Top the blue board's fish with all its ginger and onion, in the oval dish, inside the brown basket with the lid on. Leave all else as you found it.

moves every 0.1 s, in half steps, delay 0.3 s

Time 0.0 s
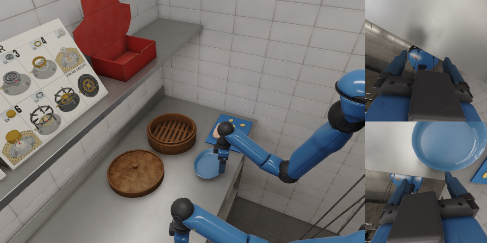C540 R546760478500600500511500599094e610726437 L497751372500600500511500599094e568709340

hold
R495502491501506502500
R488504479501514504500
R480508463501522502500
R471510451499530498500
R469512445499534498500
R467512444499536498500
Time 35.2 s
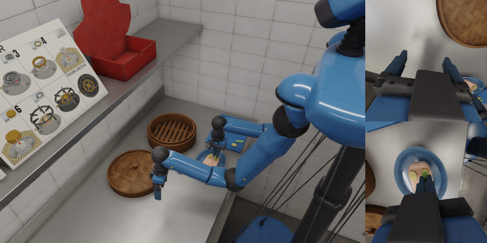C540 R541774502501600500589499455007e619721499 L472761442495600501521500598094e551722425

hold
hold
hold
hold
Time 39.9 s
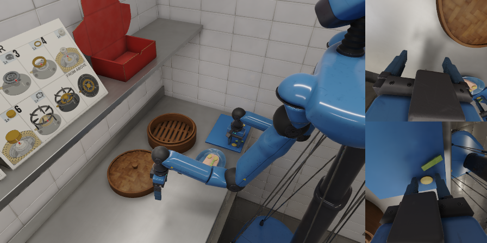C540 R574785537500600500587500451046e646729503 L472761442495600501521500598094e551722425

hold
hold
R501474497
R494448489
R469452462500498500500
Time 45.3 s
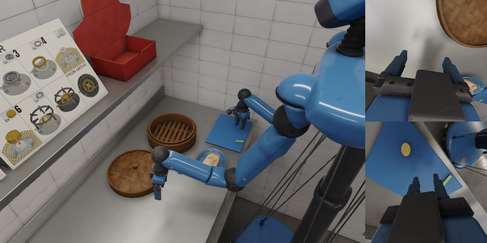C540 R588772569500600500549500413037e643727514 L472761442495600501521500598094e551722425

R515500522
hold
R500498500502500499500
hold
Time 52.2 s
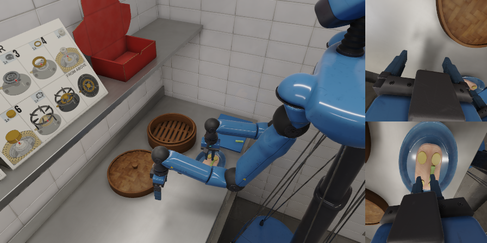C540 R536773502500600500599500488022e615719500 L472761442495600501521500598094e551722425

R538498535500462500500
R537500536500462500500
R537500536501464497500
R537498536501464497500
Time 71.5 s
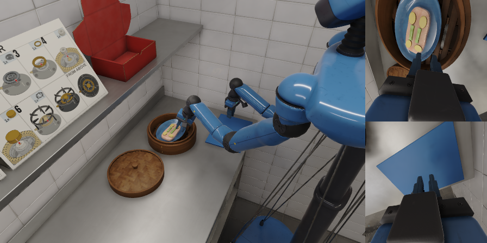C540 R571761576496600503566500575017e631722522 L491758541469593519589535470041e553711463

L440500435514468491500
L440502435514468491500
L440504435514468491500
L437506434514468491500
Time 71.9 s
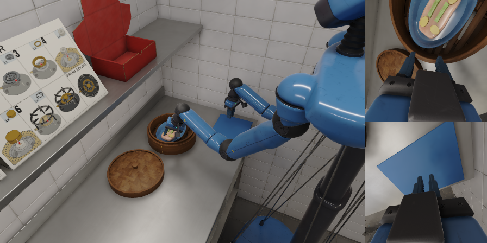C540 R571761576496600503566500575017e631722522 L475758525471593522595530500055e548713455

L437506434514470491500
L440504435514470491500
L440504435514468491500
L440504435514468491500
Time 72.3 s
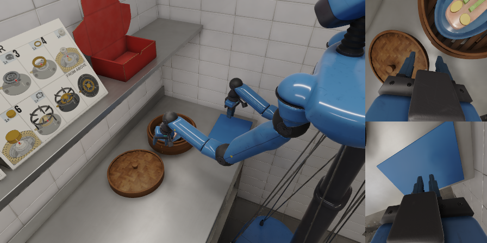C540 R571761576496600503566500575017e631722522 L463759512472593525595523523055e543713449

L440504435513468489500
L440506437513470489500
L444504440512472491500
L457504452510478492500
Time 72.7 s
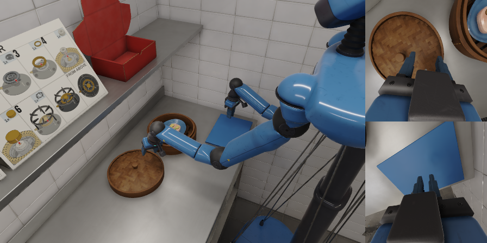C540 R571761576496600503566500575017e631722522 L450760498472592528587512547055e535710443

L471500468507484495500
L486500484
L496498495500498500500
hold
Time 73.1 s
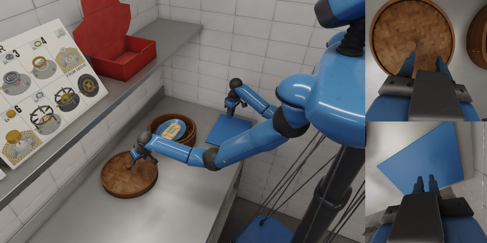C540 R571761576497600503566500575017e631722522 L439761486474591531577501564055e529707439

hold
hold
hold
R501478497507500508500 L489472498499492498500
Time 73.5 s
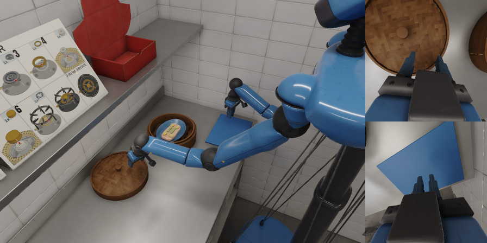C540 R571761576496600503566500575017e631722522 L438761485473591531576500565055e528706439

R503456497514500516500 L477442496499484498500
R505440496518500521500 L469418497500478500500
R507430495522500524500 L466408495500474500500
R507426495522500524500 L464402494499472498500
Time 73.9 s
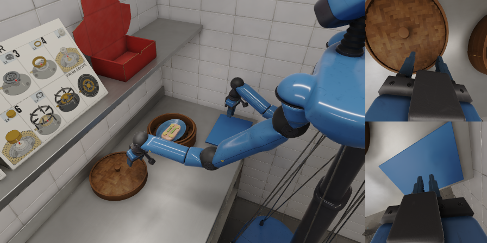C540 R571755576489599510566500575017e633724520 L434753484472592528570500571055e526705440

R505428496522500524500 L462404495497472499500
R505428496522500526500 L460404496498474501500
R505426496522500526500 L462404495500474500500
R505424496522500526500 L464406494501474502500
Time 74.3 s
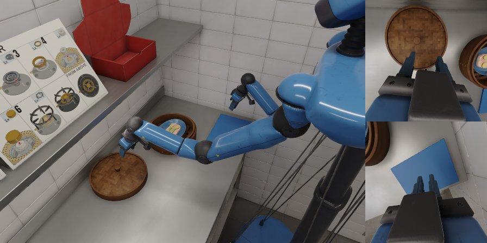C540 R573740575473593525566500575017e640726514 L427734483467592522556500583055e519696443

R506424493522500524500 L466412495501476502500
R506426493522500524500 L473430497501480502500
R499518503493500494500 L500498500500500500500
R498552505486500484500
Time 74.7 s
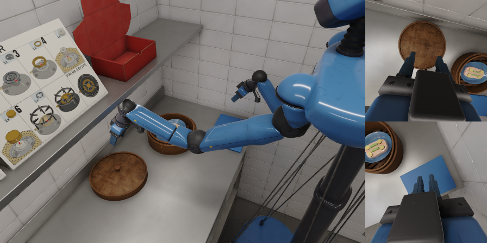C540 R574722574454579541566500575017e645728510 L420718482464592516541500591055e513687445

hold
L500496500501500502500
hold
L502498499
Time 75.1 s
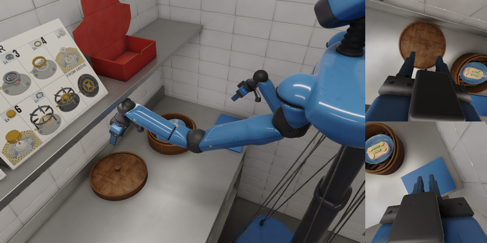C540 R573726574458582538566500575017e644728510 L420718482464592516541500591055e513687445

R504508499e498508501 L504506499e500508500
R504518499e498520501 L504518499e500522500
R502530499e498532501 L502532499e500534500
R498540501e500540500 L500542500e500540500
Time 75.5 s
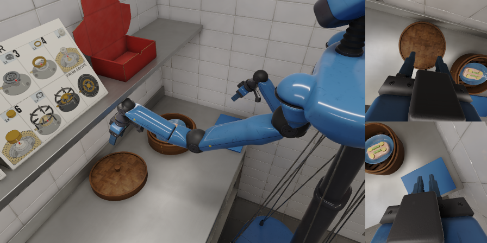C540 R573727574458582538566500575017e644728510 L420718482464592516541500591055e513687445

R498550501e503542497 L498552501e502544499
R498550501e505542496 L498552501e502544499
R500544500e502540499 L502544499e500542500
R502538499e500540500 L504538499e500540500
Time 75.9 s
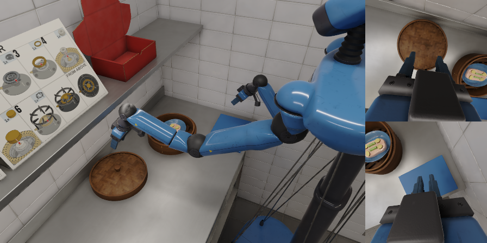C540 R573736574458582538566500575017e645737510 L420727482464592516541500591055e513696445

R502538499e500540500 L502538499e500540500
R502536499e498540501 L500536500e498538501
R500538500e498540501 L500538500e498540501
R500540500e498540501 L500540500e500540500
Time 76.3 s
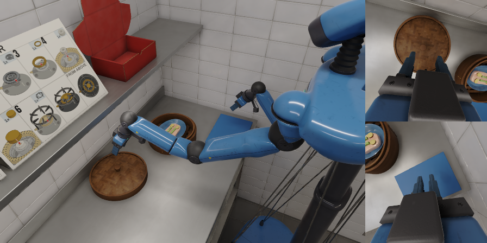C540 R574747574458582538566500575017e645746509 L420738482464592516541500591055e513705445

R500540500e498540501 L500540500e500540500
R500538500e498540501 L500538500e500540500
R502540499e498540501 L502538499e500540500
R502540499e500540500 L502540499e500540500
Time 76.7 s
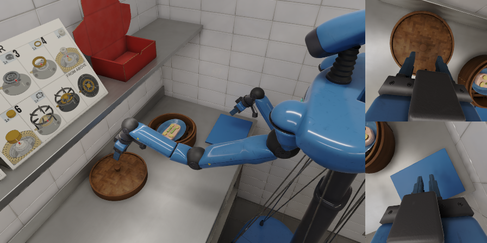C540 R573755574458582538566500575017e645755509 L420746482464592516541500591055e513714445

R500540500e500540500 L500540500e500540500
R500538500e498540501 L499540498e500540500
R499536498e497540503 L499536498e498538501
R500528500e494540507 L500528500e498536501
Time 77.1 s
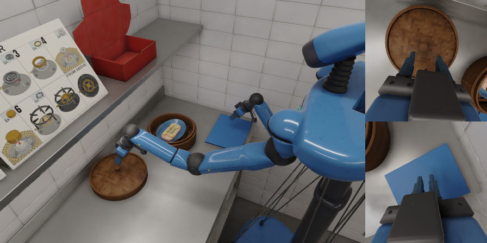C540 R573765574458582538566500575017e645764509 L420756482464592516541500591055e513723445

R500516500e494528507 L500516500e498524501
hold
hold
R502502499 L502500499
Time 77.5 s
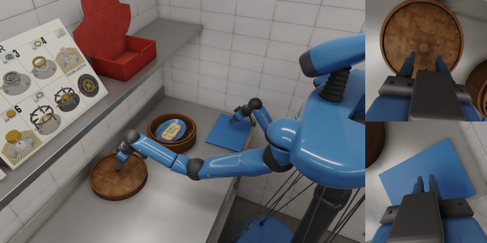C540 R573770574458582538566500575017e644772510 L420761482464592516541500591055e513731445

hold
hold
L482516502501492502500
L465532502501486502500
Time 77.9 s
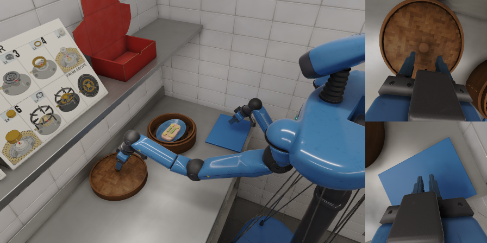C540 R573770574458582538566500575017e644772510 L420761482464592516541500591055e513731445

L465540504501488502500
L472542504501492502500
L481536505
L489524504
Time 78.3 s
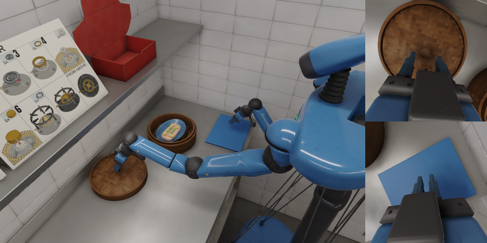C540 R573770574458582538566500575017e644772510 L414768483462591514534500594055e511726446

L494510502
hold
hold
L502502499500500500460
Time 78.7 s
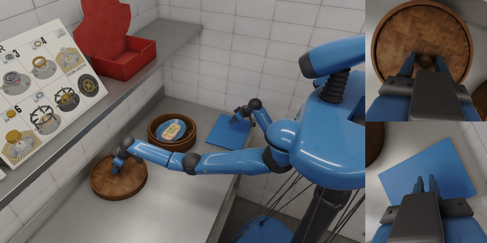C540 R573770574458582538566500575017e644772510 L411773484461591514533500594055e509722447

L502502499500500500460
L500500500500500500460
hold
L500498500500500500460
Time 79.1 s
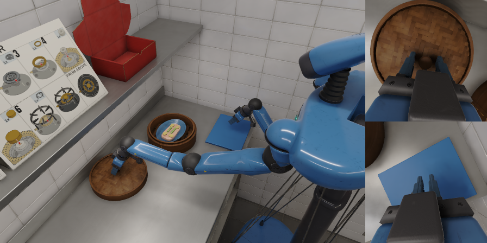C540 R573770574458582538566500575017e644772510 L411773484461591514533500594055e509723447

L502500499500500500465
hold
hold
hold
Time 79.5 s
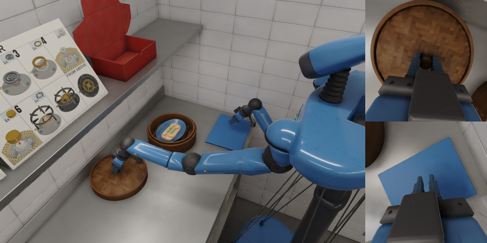C540 R573770574458582538566500575017e644772510 L411773484461591514533500594031e509723447

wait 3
L500474500
L505448502
L519430523
L542428544
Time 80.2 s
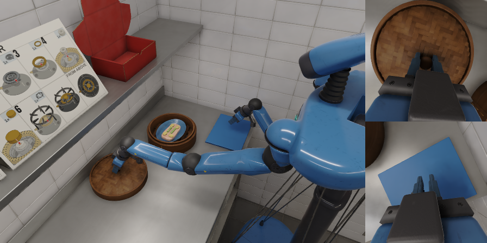C540 R573770574458582538566500575017e644772510 L412772484461591513533500594031e509723447

L556430560
L562436569
L565446572
L566456576
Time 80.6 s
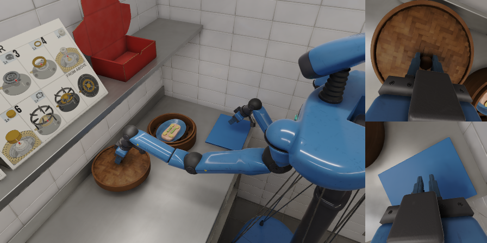C540 R573770574458582538566500575017e644772510 L419757492461591513533500594031e512725452

L570472579
L572484580
L574492579
L575496581
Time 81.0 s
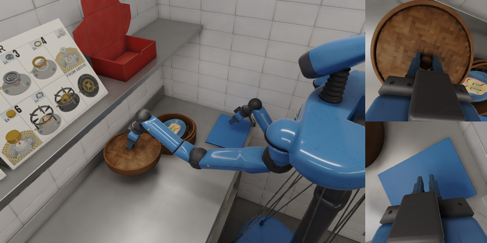C540 R573770574458582538566500575017e644772510 L434748508461591513533500595031e518727461

L575498581
L572496580
L572496578
L573496577
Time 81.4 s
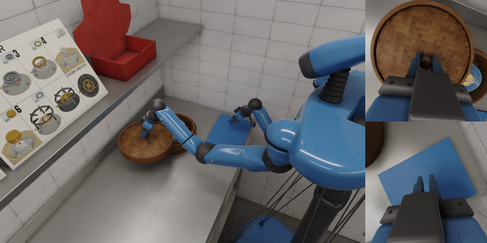C540 R573770574458582538566500575017e644772510 L450748526461591513533500594031e527729470

L574498579
L572498578
L568496573
L560496565
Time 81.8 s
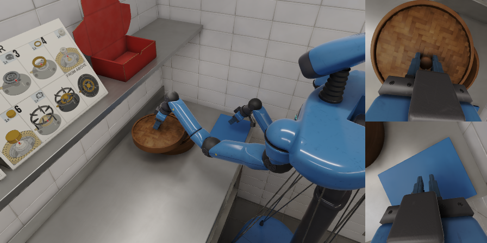C540 R573770574458582538566500575017e644772510 L466748544461591513533500594031e535727479

L545498547
L531496531
L516498513
hold
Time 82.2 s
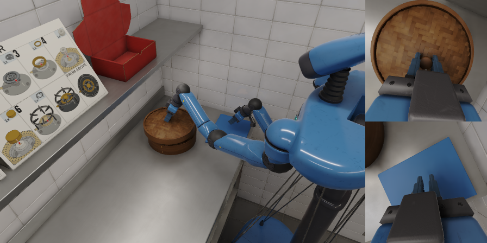C540 R573770574458582538566500575017e644772510 L479748558461591513533500594031e541723487

hold
hold
L502496499
hold
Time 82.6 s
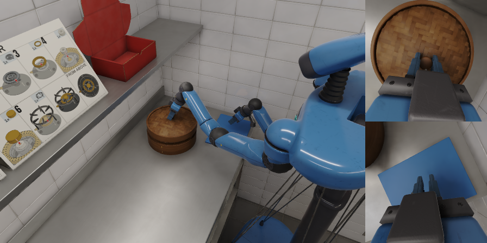C540 R573770574458582538566500575017e644772510 L480748560461591514533500594031e542722488

hold
L502494499
hold
hold
hold
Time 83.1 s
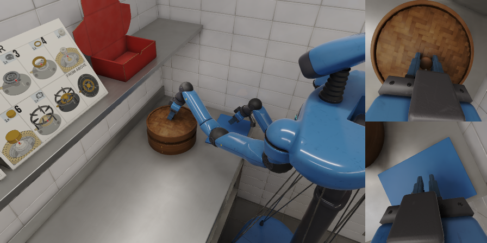C540 R573770574458582538566500575017e644772510 L480748560461591514533500594031e542722488

L499506498
L497514499
L497518499
L500514500
L502514499
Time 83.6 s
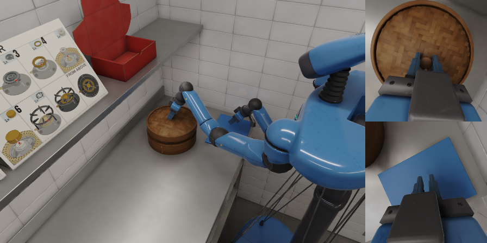C540 R573770574458582538566500575017e644772510 L480749560461591513533500594031e542723488

L502514499
L500512500
L500510500
L501506497
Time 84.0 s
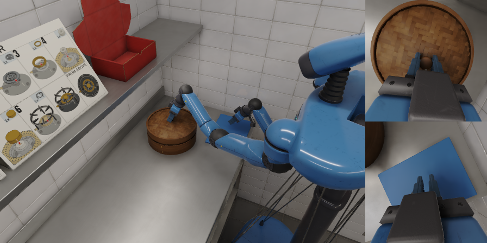C540 R573770574458582538566500575017e644772510 L480753560461591513533500594031e543724487

hold
hold
hold
L500504500500500500529
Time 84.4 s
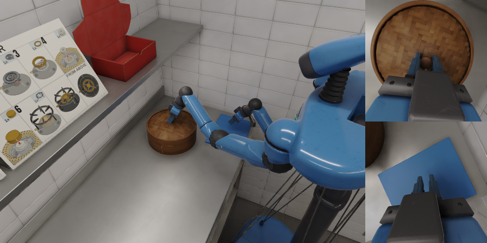C540 R573770574458582538566500575017e644772510 L480754560461591514533500594031e543725487

hold
hold
L500504500
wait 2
L504492499503500501500
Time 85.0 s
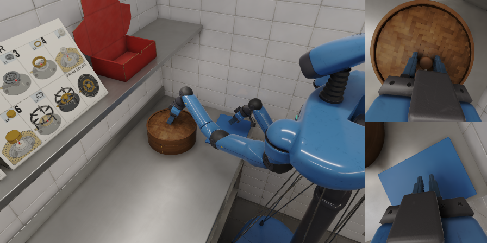C540 R573770574458582538566500575017e644772510 L480755560461591514533500594060e543725487

L509474497509500507500
L519454489512502510500
L531442474512502508500
L539440456512502508500
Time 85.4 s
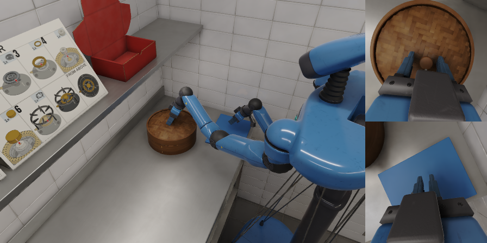C540 R573770574458582538566500575017e644772510 L480753560460590515533499594060e544728486

L543446437512502510500
L546452428512502510500
L547454425512502508500
L540462436509502507500
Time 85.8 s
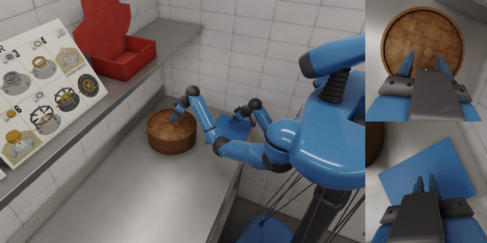C540 R573770574458582538566500575017e644772510 L488741552453585525535492593060e549739480

L529474451506500504500
L517484470
R500500500 L507492489500500500500
hold
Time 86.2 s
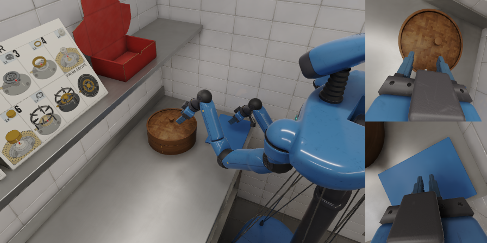C540 R573770574458582538566500575017e644772510 L497732537449579533537486592060e553747473

hold
hold
hold
L500500500
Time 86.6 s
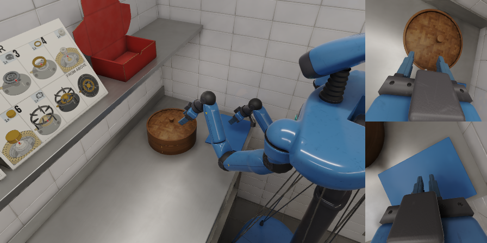C540 R573770574458582538566500575017e644772510 L498731535448579533537486592060e553748473

hold
hold
hold
hold
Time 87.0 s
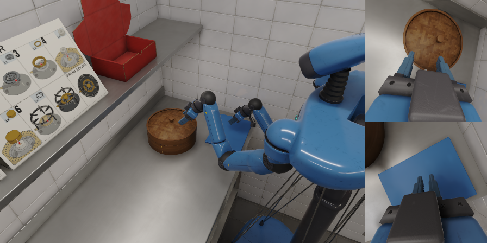C540 R573770574458582538566500575017e644772510 L498731535448579533537486592060e553748473

hold
hold
hold
hold
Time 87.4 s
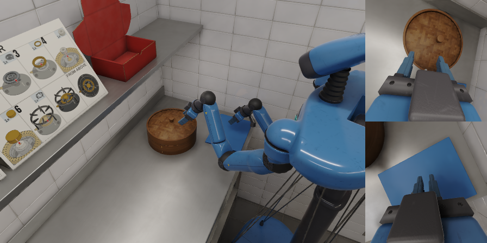C540 R573770574458582538566500575017e644772510 L498731535448579533537486592060e553748473

done
